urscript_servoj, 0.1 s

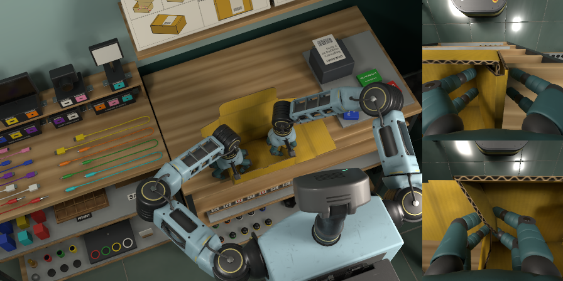R joints 112 14 -133 92 -66 54 152, 474 -68 842, 1 0 -100, -1 100 0, 0, tips 17 -6 129, 19 7 130, -19 2 128, -19 -11 130. L joints 90 35 -106 100 -92 73 155, 461 114 838, 0 -2 -100, 1 100 -2, 50, tips 19 34 121, 19 -32 121, -19 -32 120, -19 32 122. Torso joints 660. Base. Camera -290 302 2504, 46 -9 -88, -32 -94 -8
servoj([1.9513, 0.2407, -2.3196, 1.6124, -1.1545, 0.9464, 2.6575]) # right
rq_move(255) # right
set_thumb([0.017, -0.006, 0.129]) # right
set_index([0.019, 0.007, 0.130]) # right
set_middle([-0.019, 0.002, 0.128]) # right
set_ring([-0.019, -0.011, 0.130]) # right
servoj([1.5789, 0.6144, -1.8516, 1.7502, -1.6100, 1.2773, 2.6968]) # left
rq_move(140) # left
set_thumb([0.019, 0.034, 0.121]) # left
set_index([0.019, -0.032, 0.121]) # left
set_middle([-0.019, -0.032, 0.120]) # left
set_ring([-0.019, 0.032, 0.122]) # left
set_torso([0.660])
set_base([0.000, 0.000, 0.0000])

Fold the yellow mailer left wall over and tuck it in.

servoj([1.9466, 0.2414, -2.3187, 1.6076, -1.1520, 0.9479, 2.6514]) # right
set_thumb([0.019, 0.022, 0.110]) # right
set_index([0.019, -0.034, 0.095]) # right
set_middle([-0.019, -0.032, 0.097]) # right
set_ring([-0.019, 0.029, 0.098]) # right
servoj([1.5789, 0.6152, -1.8516, 1.7503, -1.6098, 1.2773, 2.6958]) # left
rq_move(148) # left
set_thumb([0.019, 0.033, 0.119]) # left
set_index([0.019, -0.030, 0.118]) # left
set_middle([-0.019, -0.030, 0.118]) # left
set_ring([-0.019, 0.032, 0.120]) # left
set_base([0.000, 0.000, 0.0004])
